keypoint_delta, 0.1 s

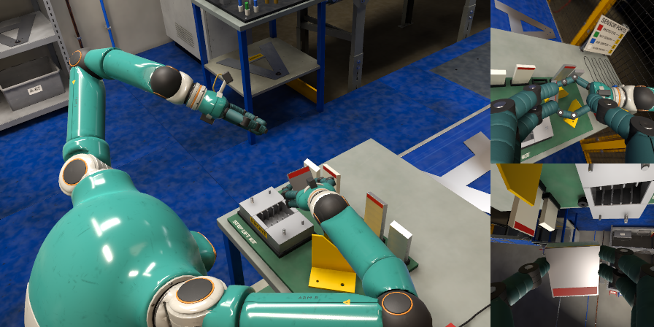R 77 847 910, -16 49 86, -95 18 -27, 51, tips 0 -33 145, 12 35 146, -12 35 147. L -25 684 946, 85 50 -14, 14 -49 -86, 31, tips 0 25 146, 12 -23 147, -12 -23 147. Base. Camera 1038, -5 64 77, 100 8 0

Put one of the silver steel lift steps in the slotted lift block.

R500499499485502497513497505t500531489i500473493m500472493 L513544490501498493499503501t500500500i500499500m500499500 B500500500
